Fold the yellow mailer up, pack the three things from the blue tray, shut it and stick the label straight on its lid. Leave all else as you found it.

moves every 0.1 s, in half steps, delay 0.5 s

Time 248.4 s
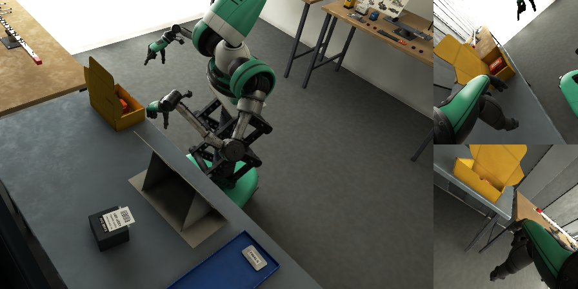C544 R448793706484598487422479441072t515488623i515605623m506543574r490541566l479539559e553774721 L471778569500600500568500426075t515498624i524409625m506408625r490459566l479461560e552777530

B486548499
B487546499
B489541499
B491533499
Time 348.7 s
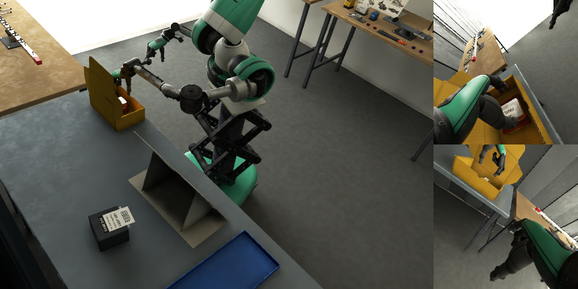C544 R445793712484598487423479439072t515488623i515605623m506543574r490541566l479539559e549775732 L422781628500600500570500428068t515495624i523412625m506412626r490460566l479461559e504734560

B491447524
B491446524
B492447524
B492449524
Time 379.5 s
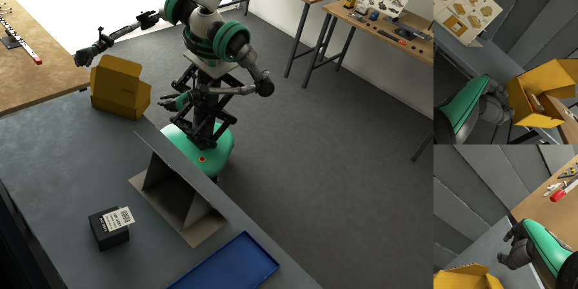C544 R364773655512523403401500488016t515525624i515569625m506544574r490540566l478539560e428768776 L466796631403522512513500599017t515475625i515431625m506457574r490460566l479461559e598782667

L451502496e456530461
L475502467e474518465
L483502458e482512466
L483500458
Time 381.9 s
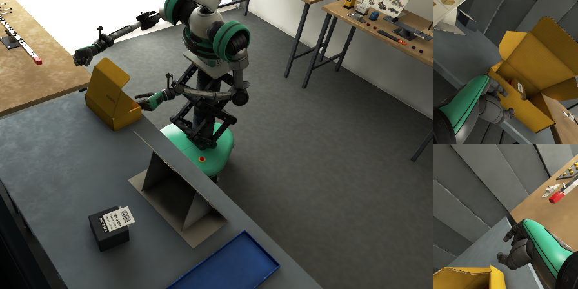C544 R364773655511523403401500488016t515525624i515569625m506544574r490540566l478539560e428768776 L435798626403522513513500599017t515476625i515431626m506457574r490460566l479461559e568797656

R520512489 L581484479e580470480
R520512489500498500500 L572480450e570466459
R517514490500498500500 L561476430e560462443
R516514489 L552474425
R517512490500498500500 L538464418
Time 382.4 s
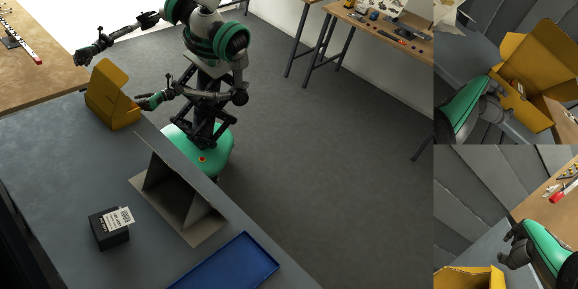C544 R364773655511523403401500488016t515525624i515569625m506544574r490540566l478539560e428769776 L437798625403523513513500599017t515476625i515430626m506457574r490460566l479461559e570796656

R519512491 L525458417
R519514491500496500500 L513454414
R517512490 L504458415e503454418
R516512489500498500500 L479470419500502500500
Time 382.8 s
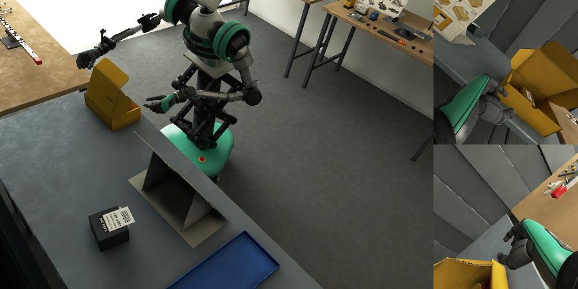C544 R369777652513523403401500486016t515525624i515569625m506544574r490540566l478539560e430772775 L453794615403523513513500599017t515476625i515431625m506457574r490460566l479461559e588787645

R517512490500498500500 L450484428500504500500
R517514490 L429496438500504500500
R515512491500498500500 L426500448500504500500
R509508493 L452502470
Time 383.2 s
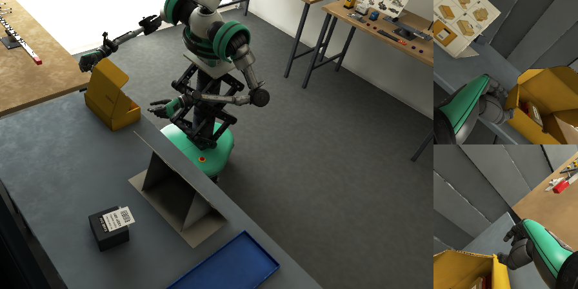C544 R372779651515523404401500485016t515525624i515569625m506544574r490540566l478539560e432774774 L458787600403522513513500599017t515476625i515431625m506457574r490460566l479461559e591781634

L481502489
hold
hold
hold
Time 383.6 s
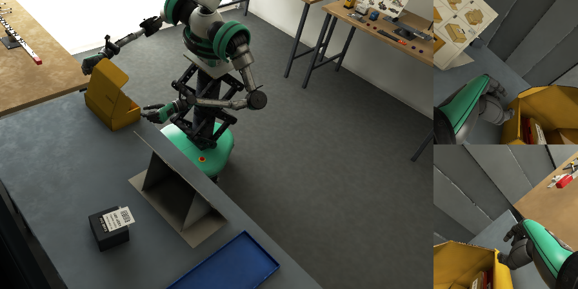C544 R376782648516523404401500483016t515525624i515569625m506544574r490540566l478539560e434777772 L447783584404522516517500599017t515476625i515431625m506457574r490460566l479461559e579777617

L499500502
hold
L501500503
hold
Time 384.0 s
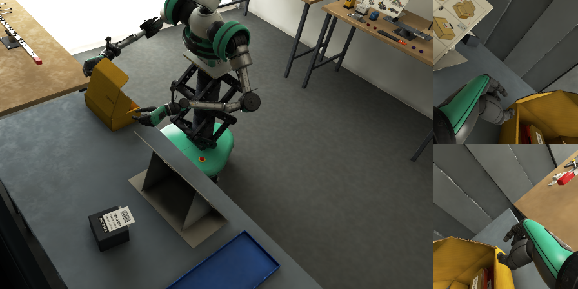C544 R377783647517523404401500483016t515525624i515569625m506544574r490540566l478539560e434777772 L443783582404522517517500598017t515476625i515431625m506457574r490460566l479461559e576777616

hold
hold
R504494482 L485494500500502500500
R508488462500502500500 L469490502
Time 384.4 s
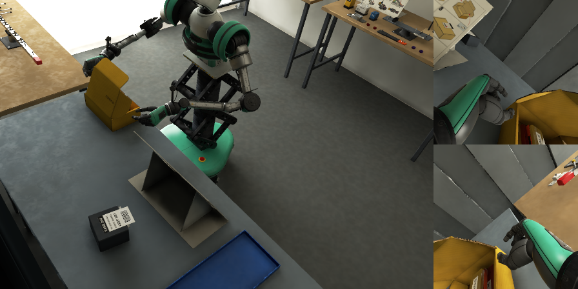C544 R377783647517523404401500483016t515525624i515569625m506544574r490540566l478539560e434777772 L443783582404522517517500598017t515476625i515431625m506457574r490460566l479461559e576778616

R511484450 L461488500
R509484454501504498500e506524452 L462490501499502497500e465496480
R506488472 L462488501e468492479
L466488503500502500500
R500498500 L478492501
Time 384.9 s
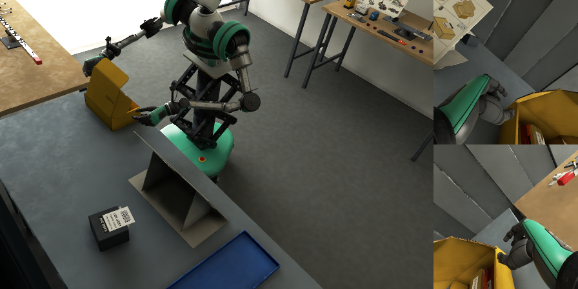C544 R377782646517523404401500483016t515525624i515569625m506544574r490540566l478539560e434778771 L442783582404522517518500598017t515476625i515431625m506457574r490460566l479461559e575778616

hold
hold
hold
hold
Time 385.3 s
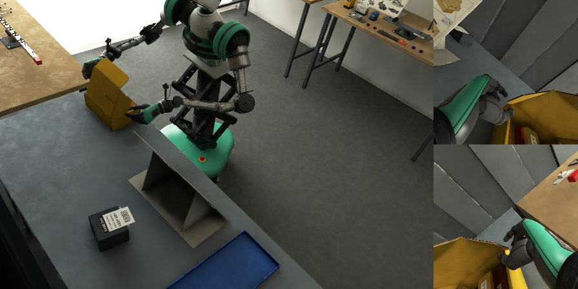C544 R379780638515523404401500485016t515525624i515569625m506544574r490540566l478539560e435782762 L434781583405523519519500598017t515476625i515431625m506457574r490460566l479461559e568777612

hold
R501500503 L503498499
hold
hold
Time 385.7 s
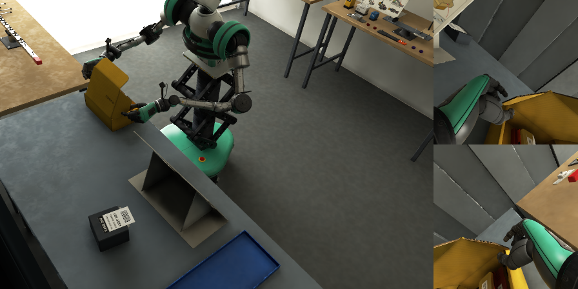C544 R379779638515523404401500485016t515525624i515569625m506544574r490540566l478539560e435782762 L431780583405523519520500598017t515476625i515431625m506457574r490460566l479461559e565777612

hold
Rt500505500i500495500 Lt500494500i500504501
hold
Ri500495500 Lt500494500i500505500
Rt500504500i500495500 Lt500495500i500508500
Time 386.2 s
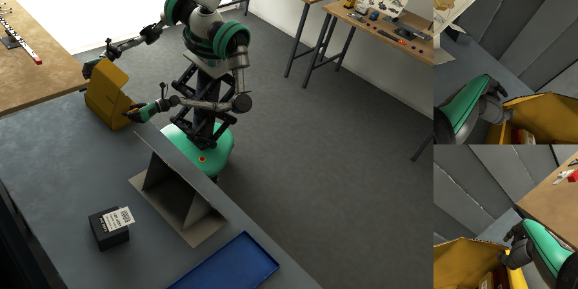C544 R379779638515523404401500485016t515525624i515569625m506544574r490540566l478539560e435782762 L431779583405523519520500598017t515476625i515431625m506457574r490460566l479461559e566777612

Ri501495500 Lt500495500i501507500
Rt500503500i501495500 Lt500495500i501507500
Rt500503500i501495500 Lt500495500i501508500
Rt500504500i500495500 Lt500495500i501507500
Rt500504500i500495500 Lt500495500i501506499
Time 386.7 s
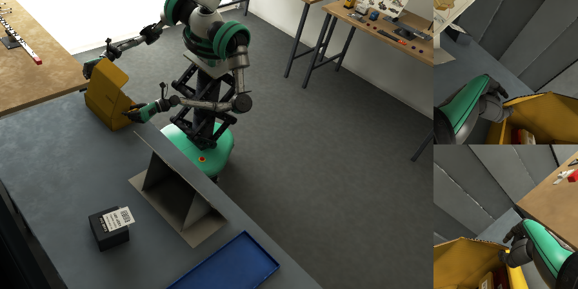C544 R379779638515523404401500485009t515530624i515564625m506543574r490540566l478539560e435782762 L431779583405523519520500598008t515469625i515435626m506457574r490460566l479461559e566777612

Rt500504500i501495500 Lt500498499
Rt500504500i501495499 Lt501491496i502511496m500500499r500499499l500500499
Rt499504500i500497499 Lt502483493i503519492m500500497r500500497l500500497
R500500500t500504498i500494498 Lt503478491i504523490
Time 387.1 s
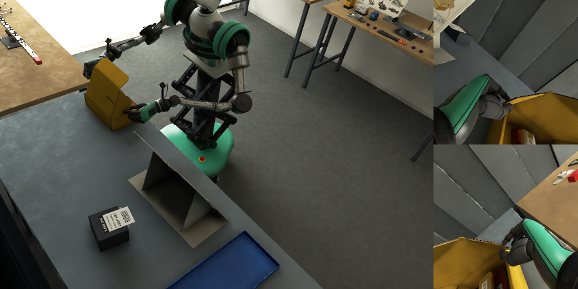C544 R379779638515523404401500485001t515534624i516557626m506544574r490540566l478539560e435782762 L431779583405523519520500598000t515463625i516445626m506457574r490460566l479461559e566777612

Rt501512495i502487495m500500497r500501498l501500498 Lm500500497r500500497l501500497
Rt503519492i504480491r500500497 Lm500500497r500500497
Rt503520492i504480491m500500497l501500497 Lm500500497r500500497l501499498
Rm500500497r500500497 Lt504478491i504520491m500500497r500500497l500500498
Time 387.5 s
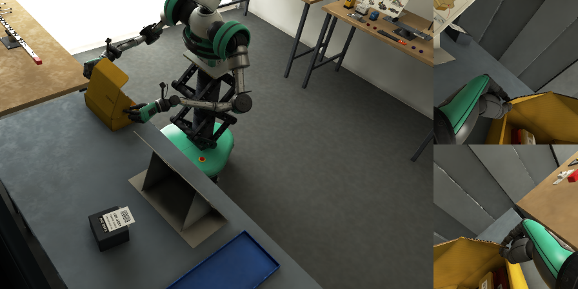C544 R379779638515523404401500485000t515537625i517553626m506544574r490540566l478539560e435782762 L431779583405523519520500598000t515462624i517448626m506457574r490460565l479461559e566777612

Rt503520492m500500497r500500497l500500497
R508498497497506501500m500500497r500500497 L497500507500494500500m500500497r500499497l500500498
R519496495497520501500m500500497r500500497l500500498 L494498519498480499500
R528492490500530500500m500500497r499500497l500501498 L489496530498470499500m500500497l500499498
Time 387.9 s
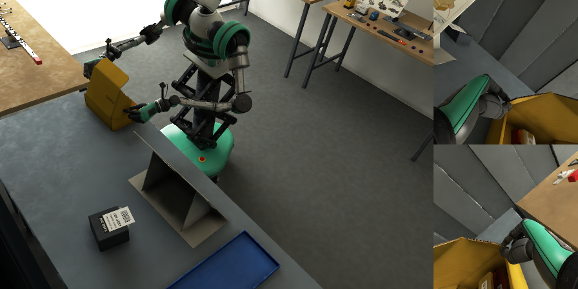C544 R379780638515523404401500485000t515538624i517551625m506544572r491540564l479539558e435782762 L431779583404523519520500598000t514462624i517449625m506456569r490460561l479461555e566777612

R528488486500536500500 L484492532500466500500e449554563
R527488479498536499500m500500497r500501498l500501498e608546407 L476490531500466500500m500499498r499499499l500499499
R529490473498536499500e598530410 L470492533500466500500
R533496475500532500500e582516427 L472498538500470500500
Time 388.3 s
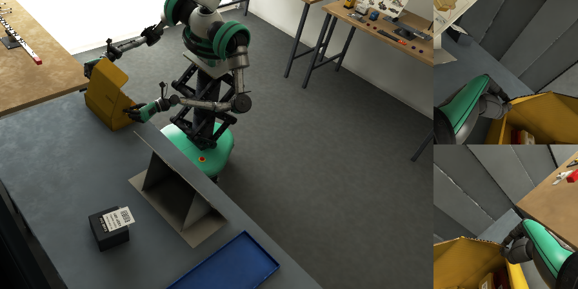C544 R380779637509522403400500490000t515538624i517551625m506544568r491540560l479539554e441787759 L431779584404523513514500599000t515462624i517449625m506456565r490459558l479460553e564781615

R537506481498526499500m500501499r499501499l500501499e567506451 L479508543499476502500i504522490r500498499l500499500
R537518490497516501500e543504486 L491522540499484502500
R531532503e520502520 L505536535t501479491
R524532506i504478490r500502499e502502529 L509536526
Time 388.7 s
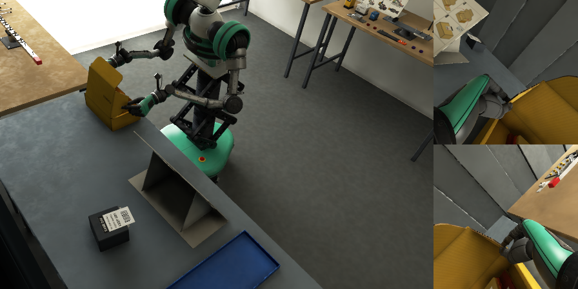C544 R384778634488522403401500512000t516538624i517551625m506544564r490540557l478541552e458796746 L428778588403523492492500600000t516462624i516448626m506456563r490459557l478459551e556788624

R515520500e496500520
R509510493501496498500e494500508 L495512511
hold
hold
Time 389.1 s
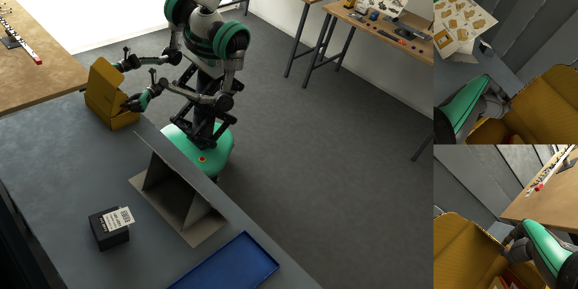C544 R390781633471522407404499529000t515538624i516554626m506545563r490541556l478542551e472798738 L427781593406523475474501597000t516461624i517445627m506455563r490457556l478458551e547795637

R509512495e493502510 L496518509
R509522500499496497500e492502518 L500528511503508497500
R508530501e490500522 L502534510
R506530502t506520492e489498521 L501534507
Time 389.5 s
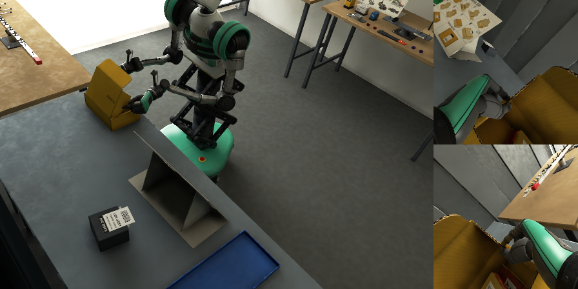C544 R391783634470521407405499530000t514538624i517554626m506545563r490543556l478542551e473798740 L428783594406522475474501597000t515461624i517445627m506455563r490457556l478458551e549795638

R504534500e489498519 L499536506t505480492i504526488
R505534498e488500517 L499536506
R503524497e488500512 L498528506
Re490500509
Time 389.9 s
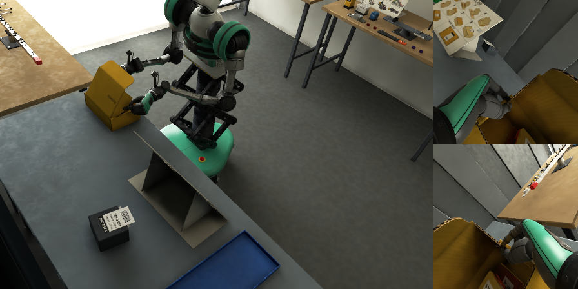C544 R391786635470521407405499530000t513538624i517554626m506545563r490543556l478542551e473799742 L429786595406522476475501597000t514461624i517445627m506455563r490457556l478458551e550795639

hold
hold
R501504498501498498500t502510497i501489496e491498507
R500498500498500499500t499500500i500499500e490498509
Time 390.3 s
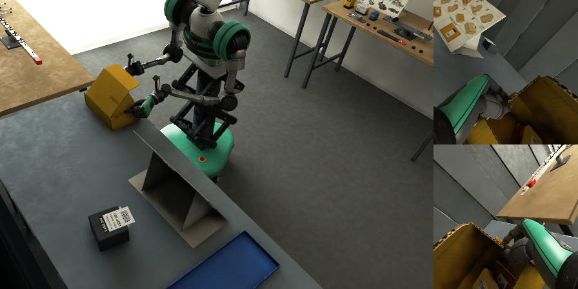C544 R392790636471520406405499530000t515538624i518553626m506545563r490543556l478542551e472799745 L430790595405521476476501597000t514462624i517446626m506455563r490457556l478458551e552795639

Rt500499500i500501500e490498509
R500500500500498500500t501499500i500501500
R511498509t501499499i500502499e490498522
R523496523t501498499i500502499e493496541
R533494539t500491500i498510499m500500502r500499504l501498502e505496553
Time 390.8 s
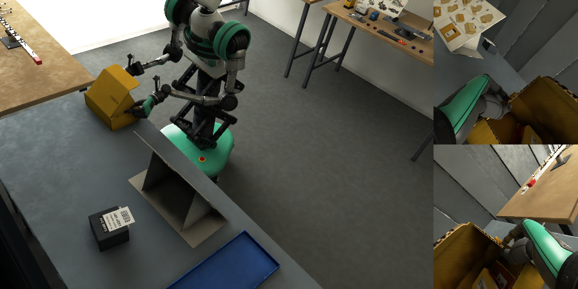C544 R392790636470519407405499530000t515537624i518554626m506545563r490543556l478542551e471798746 L430790595405520476476501597000t515462624i517446626m506455563r490457556l478458551e552795640

R530492550t500490501i498512499m500499507r500499503l501497503e516494557
R499494567t500494501i498509500m500500505r500498506l500498505e504488567
R462492577502498501500i499503500m500500503r500499504e475478577
R450478561511492505500m500500502l501500503e434468576
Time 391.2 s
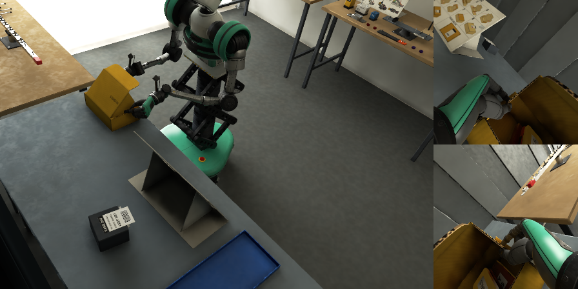C544 R393790637470519406405499530000t515535624i517557626m506545563r490543556l478542551e470798748 L430790595405521476476501597000t515462624i517446626m506455563r490457556l478458551e552795639

R459462534522484510500r500500502l501500502
R471452511529480513500m500500502r500500502
R479450504534478513500m500500502r500500502l500500502
R483450499534478513500m500500502r500500502
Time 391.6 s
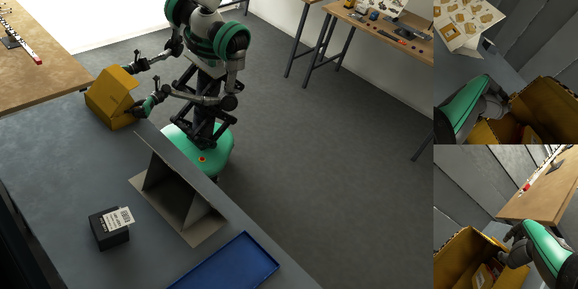C544 R397789648471519406405499530014t515527624i516568625m506544568r490541560l479539554e472797760 L430790595405521476476501597000t515462624i517446626m506455563r490457556l478458551e552795639

R483450499533478514500m500500502e400418530
R484452497531476514500m500500502r500499501
R484452497532476512500m500500502 Lt506479492i504525489
R484452497532478512500
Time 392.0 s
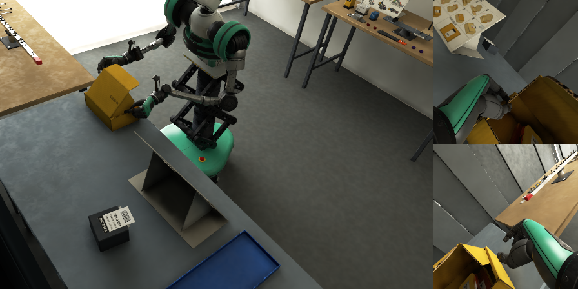C544 R389781657479532408402489518014t515527625i515568625m506544570r490541564l479539558e450785775 L430790595405521476476501597000t515462624i517446626m506455563r490457556l478458551e552795639

R484454497532480512500
R487470499521486507500
hold
hold
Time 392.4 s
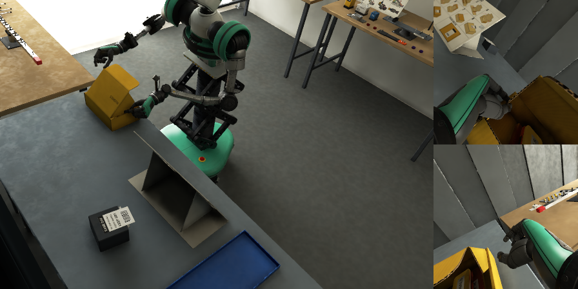C544 R387773657488549414402478502014t515527625i515568625m506544573r490541565l479539559e435773780 L430790595405521476476501597000t515462624i517446626m506455563r490457556l478458551e552795639

hold
hold
hold
R497502497
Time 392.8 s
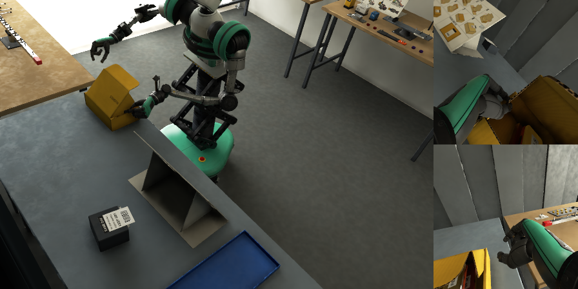C544 R384765657494565424405472484014t515527625i515568625m506544574r490540566l479539559e423758781 L430790595405521476476501597000t516462624i517446626m506455563r490457556l478458551e552795640

hold
R497502497
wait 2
R511486479516490509500t500497500i500502500
R524472460530478515500t500491500i500508500
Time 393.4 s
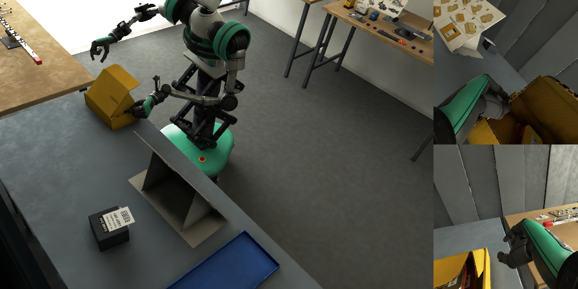C544 R384765657494565424405472483014t515527625i515568625m506544574r490540566l479539559e423758781 L430790595405521476476501597000t516462624i517446626m506455563r490457556l478458551e552795640

R531462448539472517500t500486500i500513500
R531464448539472517500t500488500i500511500
R531462448540472518500
R534464447539472517500
R545472441536474518500
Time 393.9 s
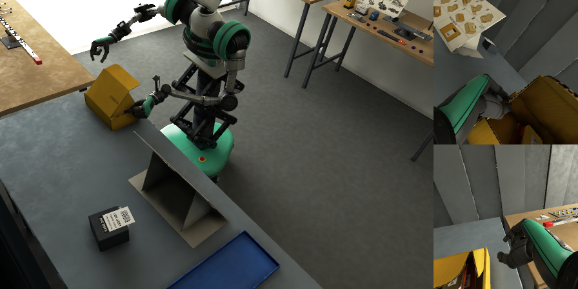C544 R385764656495567426406471480015t515526625i515568625m506544574r490540566l479539559e422758779 L430790595405521476476501597000t516462624i517446626m506455563r490457556l478458551e552795639

R559482434532476516500
R571494426528480512500
R577502422522484510500
R579508423520486509500
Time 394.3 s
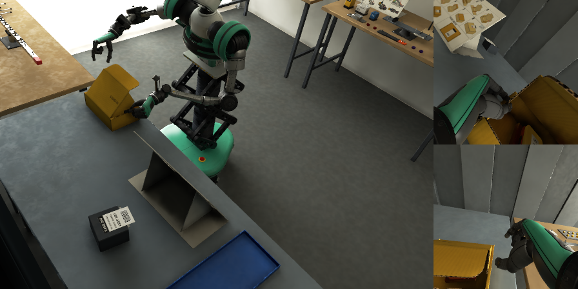C544 R391757646497585447416469455035t515512625i515581625m506544574r490540566l479539559e414756763 L430790595405521476476501597000t516462624i517446626m506455563r490457556l478458551e552795640

R579506423520486509500e515480395
R579506423519486511500e521474396
R573506427518488510500e526474405
R547506453511492505500
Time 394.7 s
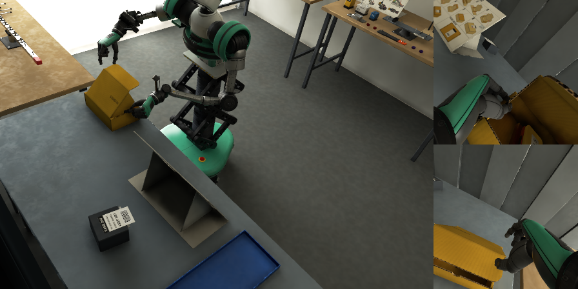C544 R405753632495595469430475433036t515512625i515582625m506544574r490540566l479539559e410753736 L430790595405521476476501597000t516462624i517446626m506455563r490457556l478458551e552795640

R517502481
hold
hold
hold
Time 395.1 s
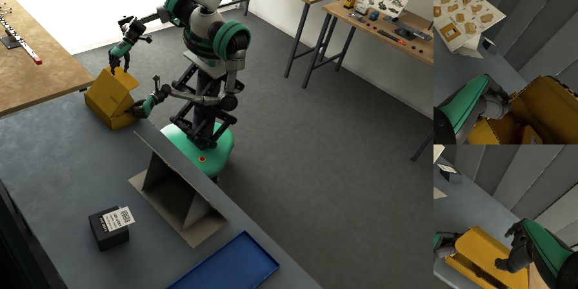C544 R422755617490598483439480423036t515512625i515582625m506544574r490540566l479539559e414749714 L430790595405521476476501597000t516462624i517446626m506455563r490457556l478458551e552795640

hold
R501524503493500506500
R502546505487500510500
R498560504488500508500
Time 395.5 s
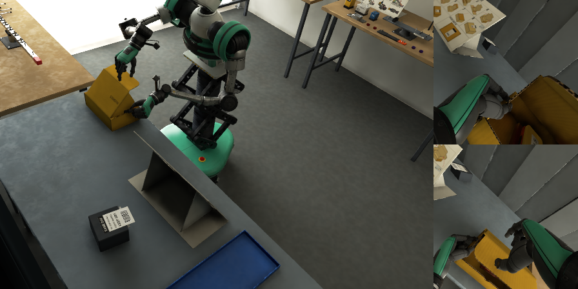C544 R426755613489598486441482421036t515512625i515582625m506544574r490540566l479539559e415748711 L430790595405521476476501597000t516462624i518446626m506455563r490457556l478458551e552796640

R489558495495500502500 Lt506480492i504526488
R478554486506500496500
R468550484513500490500
R459540484522500484500
